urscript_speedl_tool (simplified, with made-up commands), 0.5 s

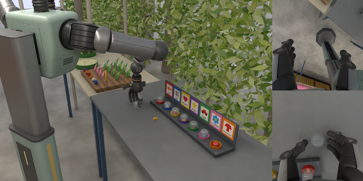R -11 745 1409, -2 100 3, -42 -4 90, 54, tips 0 -37 145, 23 35 147, 0 35 146, -23 34 146. L -495 321 1504, 0 100 -1, 83 -1 -56, 126, tips 0 76 145, 23 -74 147, 0 -74 147, -23 -74 147. Base. Camera 780, -1 43 90, 100 2 0

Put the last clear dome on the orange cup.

right: speedl(in_tool([0.000, 0.000, 0.008, 0.00, 0.00, 0.00]), a=5)
right: rq_move(209)
right: set_thumb([0.000, 0.012, -0.001])
right: set_index([0.000, -0.010, 0.000])
right: set_middle([0.000, -0.008, -0.001])
right: set_ring([0.000, -0.009, 0.000])
left: speedl(in_tool([0.000, 0.000, 0.000, 0.00, 0.00, 0.00]), a=5)
left: rq_move(0)
left: set_thumb([0.000, 0.000, 0.000])
left: set_index([0.000, 0.000, 0.000])
left: set_middle([0.000, 0.000, 0.000])
left: set_ring([0.000, 0.000, 0.000])
set_base([0.000, 0.000, 0.000])
